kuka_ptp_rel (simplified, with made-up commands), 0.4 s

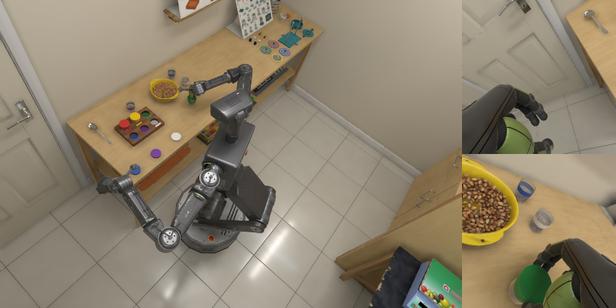R joints 106 80 -116 129 51 -94 113, 383 -408 59, 2 0 -100, 47 -88 1, 51, tips 15 14 124, 24 79 125, 6 79 125, -10 43 56, -22 42 51. L joints 101 86 -88 114 81 -67 25, 446 391 165, -1 0 -100, -100 9 1, 26, tips 15 -26 125, 24 -67 126, 6 -67 126, -10 -40 66, -21 -39 60. Torso joints 336. Base. Camera -75 859 1551, 5 -55 -83, -92 -34 18

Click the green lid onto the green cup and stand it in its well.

R: PTP_REL {A1 -1.82, A2 -0.41, A3 -0.80, A4 -0.54, A5 -1.60, A6 1.50, A7 1.24}
R: GRIP(35.7)
L: PTP_REL {A1 0.00, A2 -0.16, A3 0.00, A4 -0.07, A5 -0.04, A6 -0.06, A7 0.08}
